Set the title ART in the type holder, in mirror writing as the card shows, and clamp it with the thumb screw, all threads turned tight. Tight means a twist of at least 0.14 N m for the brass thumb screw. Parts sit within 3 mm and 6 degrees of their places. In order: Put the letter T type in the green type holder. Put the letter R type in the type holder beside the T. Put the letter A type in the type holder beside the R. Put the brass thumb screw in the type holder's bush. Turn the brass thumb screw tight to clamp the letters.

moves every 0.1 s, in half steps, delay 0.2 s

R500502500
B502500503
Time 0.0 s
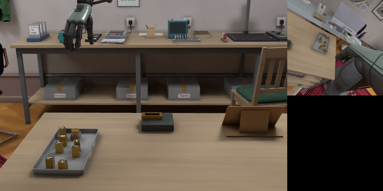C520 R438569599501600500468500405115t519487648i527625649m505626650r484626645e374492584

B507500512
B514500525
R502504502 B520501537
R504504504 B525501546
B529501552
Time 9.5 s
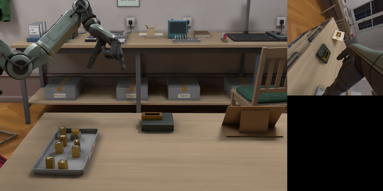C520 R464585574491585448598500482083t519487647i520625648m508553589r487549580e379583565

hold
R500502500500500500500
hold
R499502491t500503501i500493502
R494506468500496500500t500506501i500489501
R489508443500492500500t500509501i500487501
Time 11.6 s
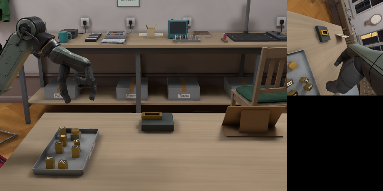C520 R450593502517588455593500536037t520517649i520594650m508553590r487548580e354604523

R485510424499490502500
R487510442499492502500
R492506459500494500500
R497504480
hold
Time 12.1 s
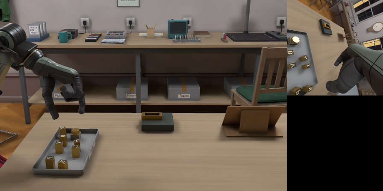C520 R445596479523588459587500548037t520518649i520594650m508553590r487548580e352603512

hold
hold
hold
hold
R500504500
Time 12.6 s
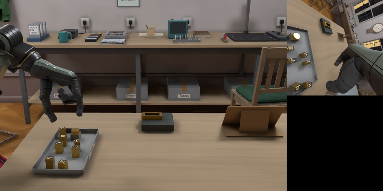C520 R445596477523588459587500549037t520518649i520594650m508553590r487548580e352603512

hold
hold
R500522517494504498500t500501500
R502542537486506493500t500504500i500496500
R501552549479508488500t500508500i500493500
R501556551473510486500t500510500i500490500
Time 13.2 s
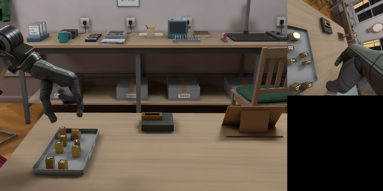C520 R445599479523587456588500547036t520518649i520594650m508553590r487548580e347605517

R499556549471510485500t500511500i501489500
R500556547471510487500t500502499i500497499
R502556547471510487500t501513497i502487497m500500497r500500498
R502556547472508488500t500501500i500498500m499500500r500501500
R501548543478506490500t499501501m500500501r500500501
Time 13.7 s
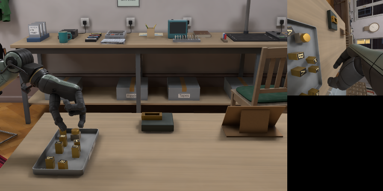C520 R445611490527572436592501539019t520530649i520582650m508553590r487548580e329609527

R501536532486502493500t500502500i500499500m500500501r500500501
R500522517t501518495i502483495m500500497r500500497
R501510504498500499500t499500500i500500501m500499500r500499500
Rt500505499i500497500m500500499r500500499
Rt499491503i498509503m500500502r500500502
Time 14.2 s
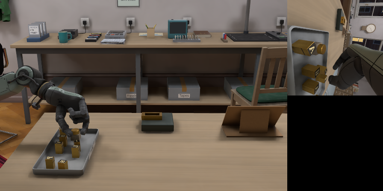C520 R446621499528557423594500534004t520539647i522573648m508553588r487549579e319609528

hold
Rr500500501
Rt500497500i500502500
hold
hold
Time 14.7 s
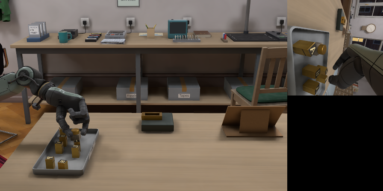C520 R446621499528557423594500534012t519534649i520578650m508553590r487548580e320609528

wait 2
R498514499
R498526499500502500500
R498530499
R499528502
R499524502
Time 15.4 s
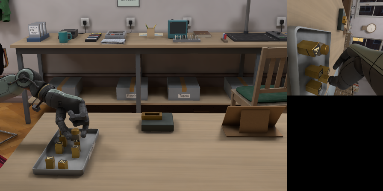C520 R446624499528557423594500534013t519533649i521578650m508553590r487548580e319609528

R500520500
R500512500
hold
hold
Rt500504500i500497500
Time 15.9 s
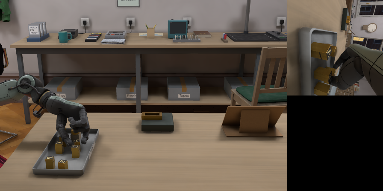C520 R446629499527557423594500533013t519533649i521578650m508553590r487548580e318609528

Rt500505500i500495500
Rt500505500i500495500
Rt500504500i500495500
Rt500504500i501495500
Rt500502499i500497499
Rt501509497i502491497m500500497r500500498
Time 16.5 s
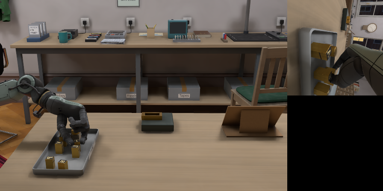C520 R446629499528557423594500533006t519538649i521573650m508552590r487548580e318609528

Rt502517494i503484494m500499496r500500496
R500490500t502519494i503483494
R500464500i503482493m500500496r500500496
R511444506500496500500m500500496r500500497
R529438515502488501500m500500496r500500497
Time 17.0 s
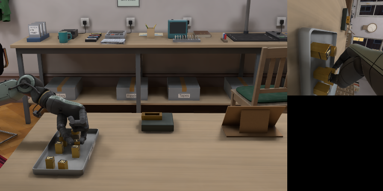C520 R446628499528557423594500533002t520540648i522571650m508552586r487548576e318609528

R547450523499480502500i502483494m500500496r500501497
R563476531499472502500
R566496535500466500500m500500496r500501497
R563502531501464498500
R557504529501462498500m500501497r500501497
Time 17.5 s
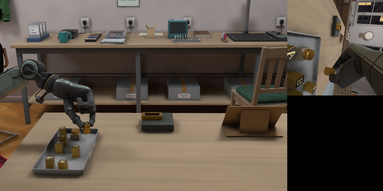C520 R456615505538558428588501547003t519540648i522571650m508552580r487549571e328609528

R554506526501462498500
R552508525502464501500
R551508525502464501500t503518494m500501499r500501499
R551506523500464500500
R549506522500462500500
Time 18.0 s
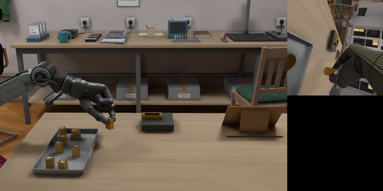C520 R473615514560557445567501574003t519540648i521571650m508553576r487550568e339607527

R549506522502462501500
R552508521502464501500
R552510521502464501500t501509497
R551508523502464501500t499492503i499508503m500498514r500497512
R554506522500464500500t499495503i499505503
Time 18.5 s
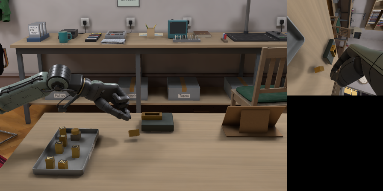C520 R488616521576557469538501593000t521548646i523562647m508554575r487551567e354604523

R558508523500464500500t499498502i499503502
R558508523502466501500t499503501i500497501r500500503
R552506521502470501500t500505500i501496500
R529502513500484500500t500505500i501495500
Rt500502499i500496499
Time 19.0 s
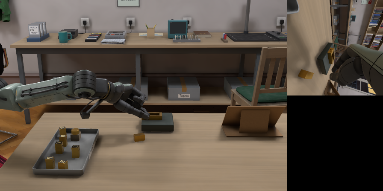C520 R503618529582557496505500600000t520545649i522567650m508552589r487548579e375594517

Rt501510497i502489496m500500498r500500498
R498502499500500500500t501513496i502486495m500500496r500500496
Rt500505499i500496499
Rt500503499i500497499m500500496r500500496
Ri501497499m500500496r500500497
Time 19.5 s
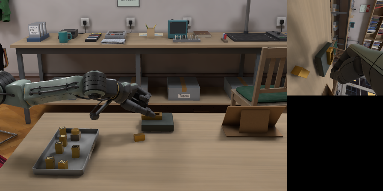C520 R507618531582557502498500600000t519549648i523562650m508552587r487548578e380591516

R498502499500502500500t501503499
R493506495499514502500t501497500i500503501m499500500r500501500
R488510491501528504500t500484500i498516501m500500504r500500504
R488512493502536507500t500479500i497525500m500500507r500500506
R489510494502536507500t500479500i498522499
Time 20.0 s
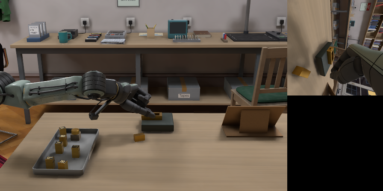C520 R506619530581558498502500600000t519547649i523564651m508552582r487549573e378592517

R491508495501536504500i498513499
R491508495501536504500r500500501
R491508495502536505500
R493508495502536505500
R495508496502536505500
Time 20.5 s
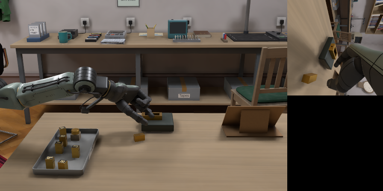C520 R503621527573563472535500593029t519523649i519590650m508552589r487548579e370597522

R495506496502538505500
R495508496504538506500t500501500
R494510494504536506500
R494508494505536504500
R494508494505536504500
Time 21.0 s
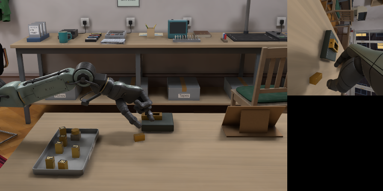C520 R501623524555568452566500575030t519522649i519590650m508552589r487548580e367599527

R495508492505536504500
R495508492505536504500
R491512488505536504500
R490514486505534504500
R493508489502522501500
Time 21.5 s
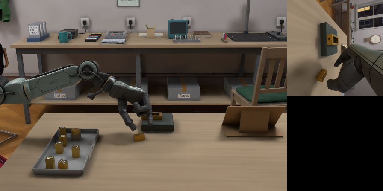C520 R498625522534572440587500549029t519523649i519590650m508552589r487548580e370597531

R499502497500508500500
hold
hold
R500516500
R500528500
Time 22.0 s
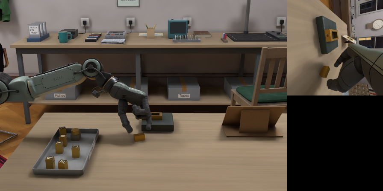C520 R496626519522574437594500533029t519523649i519590650m508552589r487548580e372596533

R500532500
R500528500
R500524500
R500520500
R500512500
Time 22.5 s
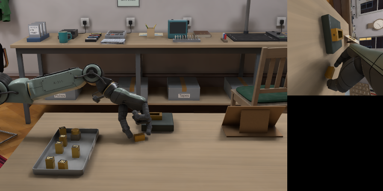C520 R496632519522574437594500533029t519523649i519590650m508552589r487548580e371597533

hold
hold
Rt500501500i500497500
Rt500505500i501494500
hold
Rt500504500i501494500
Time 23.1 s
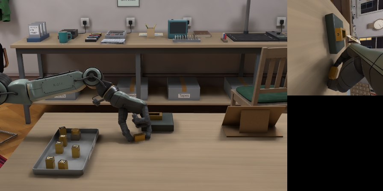C520 R496634519522574437594500533028t520524649i519589650m508552589r487548580e371597533

Rt500504500i500494500
Ri500494500
Rt500504500i500496500
Rt500504499i501494498
Rt501511497i502487496m500500497r500500497
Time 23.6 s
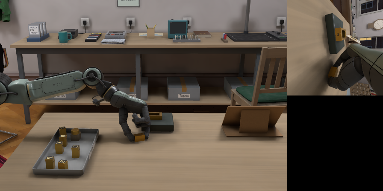C520 R496634519522574437594500533019t520529649i520582651m508552589r487548580e371597533

Rt501518495i503481494m500500496r500500496
Rt502519495i503481495
R498492499500492500500m500500496r500500497
R495484496500480500500m500500496r500500497
R492486493501472498500m500500496r500500497
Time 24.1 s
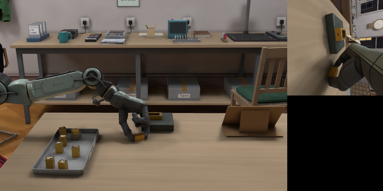C520 R496634519523574437594500534016t520530648i521580650m508552585r487548576e371597533

R486494491500466500500m500500496r500501497
R484498490500462500500m500500496r500501497
R486500491502462501500
R487500489502464501500m500501497r500501497
R487502489500464500500
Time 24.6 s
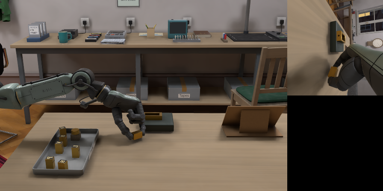C520 R494631518541574447579500561016t520530648i521580650m508552578r487549571e364600528

R488502487500462500500
R488504487500462500500m500501499r500502499
R488506487500462500500
R488510487499466502500
R493514491499476502500
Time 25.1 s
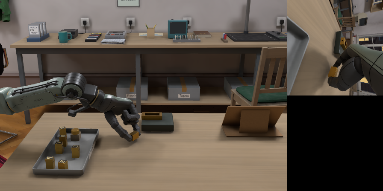C520 R491631516557574464553500585017t520530648i521580650m508554576r487552568e361601522

R497518497502488501500
R500514500
hold
hold
Rt501514497i501486496
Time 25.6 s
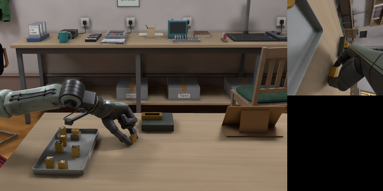C520 R490634515562574474539499592017t520530648i521580650m508554576r487552568e363600519

Rt500505499i500495499
Rt500499500i501500500
Ri501500500
Rt500499500i500501500
hold
Rt500498500i499503500
Rt500494500i499507500m500499504r500498503
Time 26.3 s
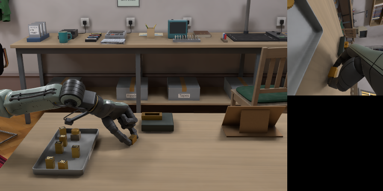C520 R490634515562574474540500592021t520528648i521581650m508554576r487552568e363600519

Rm500498508r500497507
Rt500497500m500498509r500497508
Rt500501500m500500507r500499507
Ri500500499m500500506r500500505
Rt500501500m500500503r500500503
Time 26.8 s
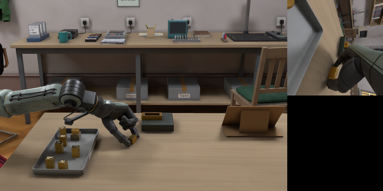C520 R490634515562574474540500592028t520523648i520589650m508552584r487549575e363600519

Ri500499500m500500502
R500498500
R500484500500504500500
R501472503500510500500m500500501
R501478504498520499500
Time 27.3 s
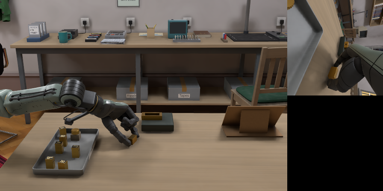C520 R490634515562574474540500592027t520524648i520588650m508552589r487549579e363600519

R502490505498530499500
R502496505498536499500
R504496506498536499500
R502498505499536497500
R503498503499536497500
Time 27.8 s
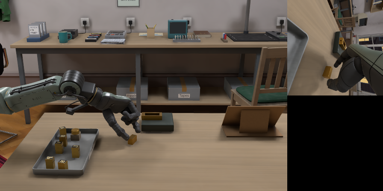C520 R490629515553574458561500579027t520524648i520588650m508552589r487549579e360602524

R505500504498536499500
R506498506498536499500
R504498506498536499500
R505500504498536499500
R505500504498536499500
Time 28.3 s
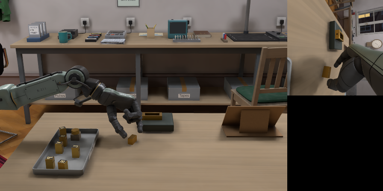C520 R490628515538573443583500556027t520524648i520588650m508552589r487549579e361601528

R507498505499536497500
R507500505500536500500
R507500505500536500500
R507500505498536499500
R507500505498536499500
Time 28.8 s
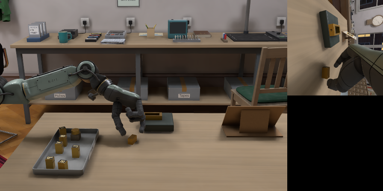C520 R491627516517573433597500525027t520524648i520588650m508552589r487549579e368598533

R507500505497536501500
R507500505497536501500
R508500503500534500500
R509502505500534500500
R509502505497536501500
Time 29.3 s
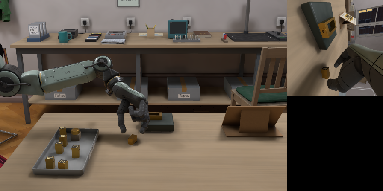C520 R491627517493571430599500490027t520524648i520588650m508552589r487549579e381590540

R507500505497534501500
R506500502500520500500
hold
hold
hold
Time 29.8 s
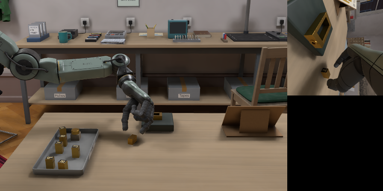C520 R493626518473571435592500461027t520524648i520588650m508552589r487549579e395577545

R500516500500500500500
R498528499500502500500
R498530499
R500528500
R500524500
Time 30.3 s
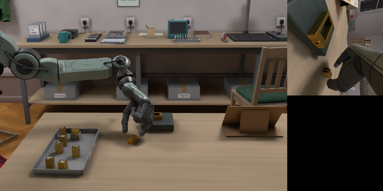C520 R492629518472571435592500461027t520524648i520588650m508552589r487549579e396577545

R502520501
R502512501
R502506501
hold
hold
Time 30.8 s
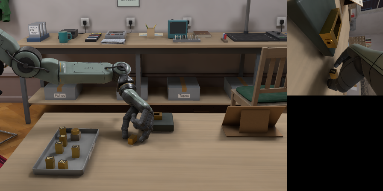C520 R492634518472571435592500461027t520524648i520588650m508552589r487549579e397576545

Rt500501500i500498500
Rt500504500i500495500
Ri500495500
Rt499504500i500495500
Rt500504500i501494500
Ri501494500
